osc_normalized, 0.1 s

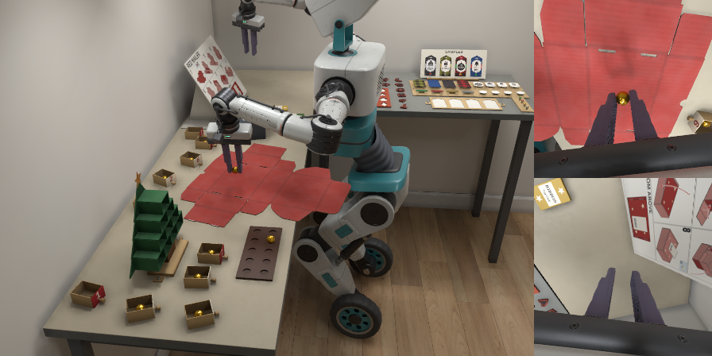R 526 -304 1017, 7 -27 -96, 98 -16 12, 26. L 312 440 871, 4 -25 -97, 98 19 0, 21. Base. Camera -248 1725 1649, 29 -81 -50, -95 -32 -3

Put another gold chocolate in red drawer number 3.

[0.000, 0.000, 0.000, 0.000, 0.000, 0.000, 0.59, 0.103, -0.102, 0.024, 0.000, 0.000, 0.000, 0.68, 0.000, 0.000, 0.000]
